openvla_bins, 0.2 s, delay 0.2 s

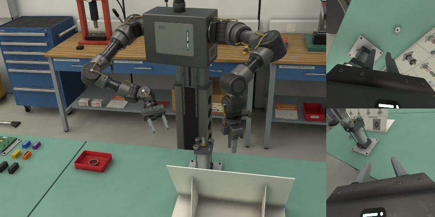R -14 97 1726, 34 80 -49, -93 22 -29, 58. L 285 162 1492, 6 88 47, 24 45 -86, 29. Camera 1018, -6 -88 -47

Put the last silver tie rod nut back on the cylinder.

128 128 128 128 128 128 134 149 156 131 125 82 105 68
